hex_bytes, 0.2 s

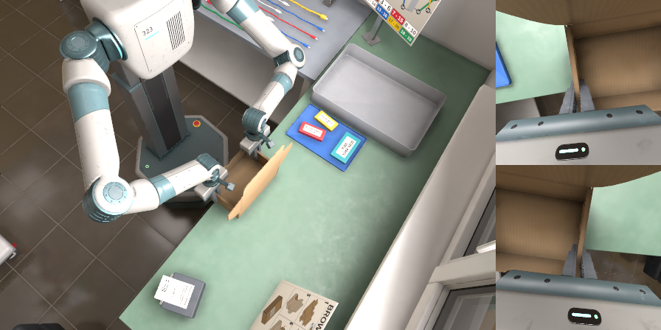R -74 1272 428, 8 99 -7, -63 0 -78, 9. L 82 1276 610, 8 99 -7, -63 0 -78, 9. Base. Camera 2123, 3 91 41, 100 -4 0

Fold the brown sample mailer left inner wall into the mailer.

96F80A80B800800800F6E964806816800800800F7C7FC8007FF
